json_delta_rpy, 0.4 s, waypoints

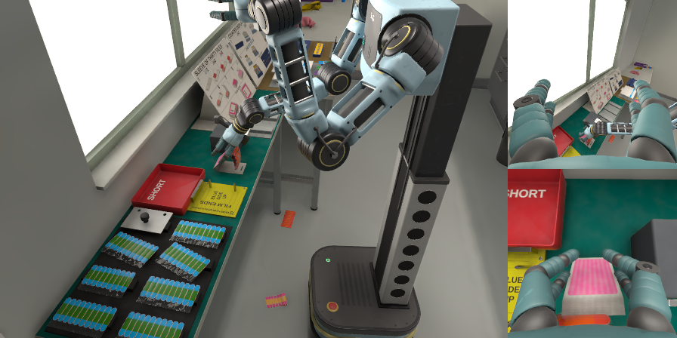R 581 -87 867, 57 -8 -82, -15 -99 0, 31, tips 19 -26 130, 19 21 129, -19 41 131, -19 -42 131. L 452 146 1450, 42 -90 -12, -90 -43 7, 112, tips 19 66 131, 19 -66 131, -19 -66 131, -19 66 131. Base. Camera 342 1080 1675, 8 -79 -60, -100 -8 -3

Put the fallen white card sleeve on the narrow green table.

{"right": {"position": {"x": 1.5, "y": 8.0, "z": 0.1}, "rotation": {"roll": 0.1, "pitch": 0.0, "yaw": 0.7}, "thumb": {"thumb_x": 0.0, "thumb_y": 0.5, "thumb_z": -0.2}, "index": {"index_x": 0.0, "index_y": -0.7, "index_z": -0.7}, "middle": {"middle_x": 0.0, "middle_y": -18.0, "middle_z": -1.7}, "ring": {"ring_x": 0.0, "ring_y": 17.9, "ring_z": -1.7}}, "left": {"position": {"x": -0.1, "y": 0.6, "z": 0.0}, "rotation": {"roll": -0.1, "pitch": 0.0, "yaw": 0.0}}, "base": {"forward": 0.1, "left": -1.2, "turn_left": -0.4}}
